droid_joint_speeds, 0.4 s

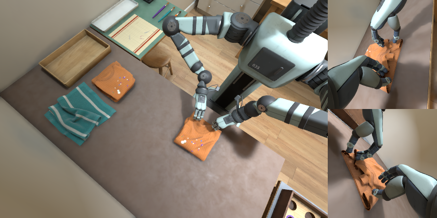R joints 87 60 44 139 -33 47 -114, 420 -114 830, 38 22 -90, 80 41 44, 29, tips 12 19 104, 18 61 106, 3 60 105, -11 61 103. L joints 112 13 59 127 47 31 -17, 395 -10 827, -2 1 -100, -84 55 2, 14, tips 13 -26 105, 18 -53 106, 3 -53 105, -11 -52 102. Torso joints 665. Base. Camera 784 -131 1616, -33 -18 -93, -61 79 7

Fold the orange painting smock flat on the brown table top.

[-0.22, -0.02, 0.02, -0.05, -0.42, -0.11, -0.34, 0.55, 0.000, -0.003, 0.000, 0.000, 0.001, 0.000, 0.000, 0.001, 0.000, 0.000, 0.001, 0.000, 0.01, -0.07, 0.04, -0.15, 0.03, -0.30, -0.05, 0.99, 0.005, -0.030, -0.010, 0.000, 0.020, -0.007, 0.000, 0.009, -0.004, 0.000, 0.000, 0.000, 0.000, 0.000, 0.000, 0.000]
